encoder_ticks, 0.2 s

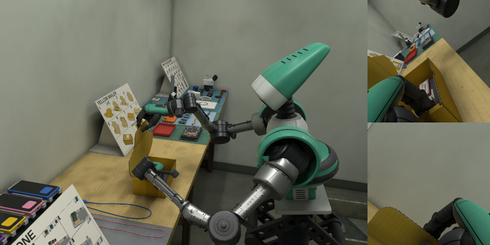R joints 73 13 -47 105 8 -88 45, 623 9 1045, 49 4 -87, 86 9 50, 0, tips 15 40 124, 22 53 124, 7 52 125, -10 40 63, -21 39 57. L joints 50 40 -31 94 100 -77 -57, 520 106 858, 1 -33 -94, -5 94 -33, 4, tips 14 -36 124, 24 -55 126, 4 -55 125, -10 -40 60, -21 -40 54. Torso joints 177. Base. Camera 205 1251 1540, 18 -92 -33, -97 -21 6
2881,2197,1518,3246,2143,1045,2564,0,15,40,124,22,53,124,7,52,125,-10,40,63,-21,39,57,2621,2499,1698,3120,3181,1172,1403,4,14,-36,124,24,-55,126,4,-55,125,-10,-40,60,-21,-40,54,177,0,0,2048

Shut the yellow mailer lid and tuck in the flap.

2879,2199,1518,3251,2140,1048,2566,0,20,75,104,20,36,116,4,33,113,-10,40,61,-21,40,55,2620,2499,1698,3120,3182,1172,1401,0,20,-70,105,19,-34,116,5,-37,115,-10,-41,58,-21,-40,53,178,0,0,2048
